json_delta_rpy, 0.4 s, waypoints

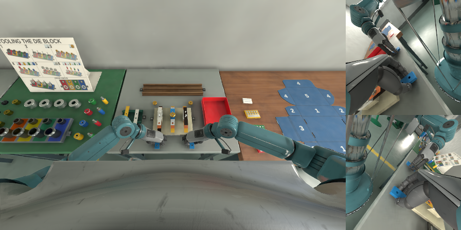R 267 -99 16, 0 0 -100, 5 100 0, 20, tips 15 30 125, 24 65 125, 6 65 125. L 266 80 16, 0 0 -100, -5 100 0, 20, tips 15 -28 124, 24 -63 126, 7 -64 126. Base. Head 0 62. Camera 111 0 611, 47 0 -88, 0 -100 0

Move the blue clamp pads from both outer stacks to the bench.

{"right": {"position": {"x": 0.0, "y": 0.0, "z": -2.0}, "rotation": {"roll": -0.1, "pitch": 0.0, "yaw": 0.0}, "grip": 0.26, "thumb": {"thumb_x": -0.1, "thumb_y": -2.8, "thumb_z": 0.0}, "index": {"index_x": 0.1, "index_y": 2.9, "index_z": 0.2}, "middle": {"middle_x": 0.1, "middle_y": 3.0, "middle_z": 0.1}}, "left": {"position": {"x": 0.0, "y": 0.0, "z": -2.0}, "rotation": {"roll": 0.0, "pitch": -0.1, "yaw": 0.0}, "grip": 0.26, "thumb": {"thumb_x": -0.3, "thumb_y": 2.8, "thumb_z": 0.1}, "index": {"index_x": 0.2, "index_y": -2.6, "index_z": -0.1}, "middle": {"middle_x": 0.0, "middle_y": -2.5, "middle_z": 0.0}}, "base": {"forward": -0.5, "left": -0.2, "turn_left": 0.0}}
